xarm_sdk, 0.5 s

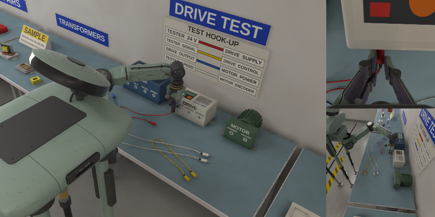R 756 -8 63, 4 0 -100, -1 -100 0, 12. Base. Camera -371 -671 1053, 67 44 -60, 58 -81 5
arm.set_servo_cartesian([755.6, -8.0, 62.6, -179.7, -2.4, -0.5])
arm.set_gripper_position(87)
base.move(0.0, 0.0, 0.0)

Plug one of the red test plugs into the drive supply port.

arm.set_servo_cartesian([779.7, -9.0, 62.3, -180.0, -3.5, -0.5])
arm.set_gripper_position(0)
base.move(-0.1, 0.1, 0.0)
